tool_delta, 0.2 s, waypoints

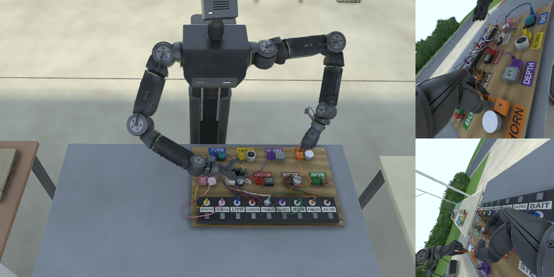R 186 1247 815, 84 -4 55, 51 42 -75, 13, tips 14 21 90, 14 57 92, 5 37 62, -8 34 55, -18 33 50. L 476 1340 981, -4 100 3, 56 0 83, 3, tips 12 -28 105, 13 -48 106, 5 -38 53, -8 -35 47, -18 -35 43. Base. Camera 1436, 2 79 61, 100 -3 0

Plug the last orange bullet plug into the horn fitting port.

R500500500500500500501t500500500i500500500m500500500r500501499l500500499 L500500504500500500497t501486496i502513495m500500500r500501500l500501501 B500500500
